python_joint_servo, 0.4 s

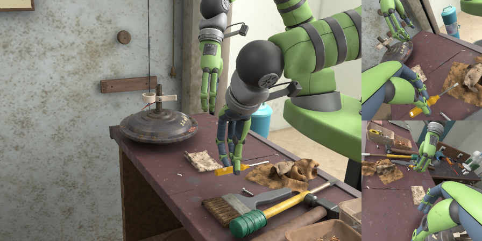R joints -19 25 0 106 -2 29 -33, 591 -47 108, -6 -6 -100, 64 77 -8, 66, tips 15 1 145, 23 82 144, 6 82 144. L joints 17 46 29 73 -9 69 -89, 684 201 58, 1 8 -100, 15 99 8, 11, tips 15 -29 146, 23 -55 143, 6 -55 144. Torso joints 392. Camera 1099 760 430, -43 -82 -37, -89 45 2
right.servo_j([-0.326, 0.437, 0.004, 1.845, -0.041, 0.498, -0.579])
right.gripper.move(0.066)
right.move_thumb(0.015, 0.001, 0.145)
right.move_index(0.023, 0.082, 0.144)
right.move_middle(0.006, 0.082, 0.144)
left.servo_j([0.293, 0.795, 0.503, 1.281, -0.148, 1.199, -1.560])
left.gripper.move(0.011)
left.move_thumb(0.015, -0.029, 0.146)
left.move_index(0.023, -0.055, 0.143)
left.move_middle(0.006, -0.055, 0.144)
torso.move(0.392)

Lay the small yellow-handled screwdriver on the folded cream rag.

right.move_thumb(0.015, 0.000, 0.145)
left.servo_j([0.259, 0.753, 0.467, 1.364, -0.123, 1.039, -1.385])
left.gripper.move(0.000)
left.move_thumb(0.016, -0.036, 0.146)
left.move_index(0.023, -0.052, 0.142)
left.move_middle(0.006, -0.053, 0.143)
